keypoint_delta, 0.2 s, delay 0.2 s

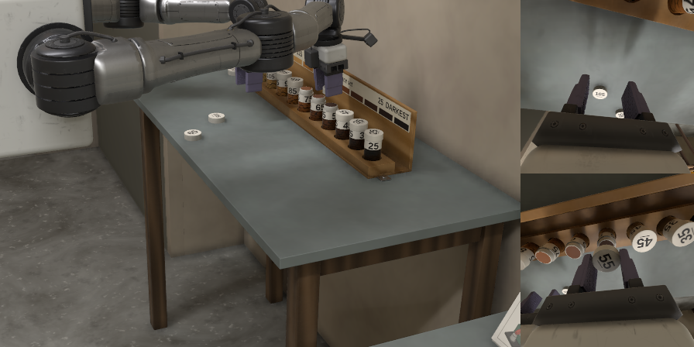R 158 574 1756, 10 99 4, 39 0 -92, 38. L -20 611 1893, 0 100 0, 39 0 -92, 53. Base. Camera 1518, 0 41 91, 100 -1 0

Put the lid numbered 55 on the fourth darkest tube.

R500500500503501492497501507 L434533477499501498499501498 B500500500
